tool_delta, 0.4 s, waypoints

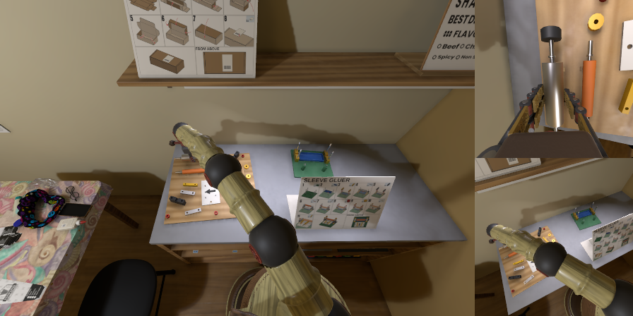R -267 856 673, -2 98 22, 9 22 -97, 43. Base. Camera 931, 0 79 61, 100 -1 0

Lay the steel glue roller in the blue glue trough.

R533495449500500499490 B500500500
